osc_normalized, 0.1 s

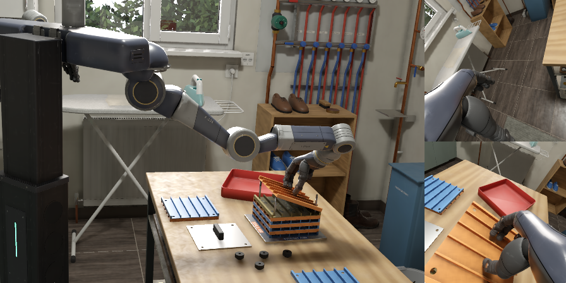R 475 -488 139, -25 23 -94, 67 74 0, 42, tips 15 18 124, 24 75 125, 6 75 125, -10 41 66, -21 39 60. L 336 357 364, 0 0 -100, -100 0 0, 96, tips 15 12 123, 21 -106 124, 4 -106 125, -13 -107 122, -28 -104 102. Base. Camera -1060 -1127 746, 82 50 -28, 54 -84 6

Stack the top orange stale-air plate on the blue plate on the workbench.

[-0.006, 0.004, -0.015, 0.000, 0.000, 0.000, 0.12, 0.000, 0.000, 0.000, 0.000, 0.000, 0.000, 0.000, 0.000, 0.000, 0.000, 0.000, 0.000, 0.000, 0.000, 0.000, 0.000, 0.000, 0.000, 0.000, 0.000, 0.000, -1.00, 0.000, 0.000, 0.000, 0.000, 0.000, 0.000, 0.000, 0.000, 0.000, 0.000, 0.000, 0.000, 0.000, 0.000, 0.000, 0.000, 0.000, 0.000]
